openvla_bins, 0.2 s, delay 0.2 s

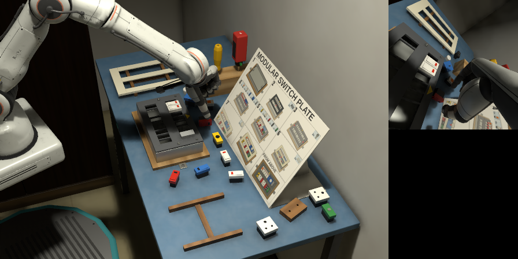R 36 -79 1688, 31 70 64, -10 -64 76, 35, tips 21 25 177, 22 101 178, 9 62 106, -14 57 94, -30 55 85. Base. Camera 1155, -1 -74 -67

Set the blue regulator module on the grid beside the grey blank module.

128 134 132 130 124 130 55 128 129 128 128 130 128 128 127 128 128 128 128 128 128 128 128 128 128
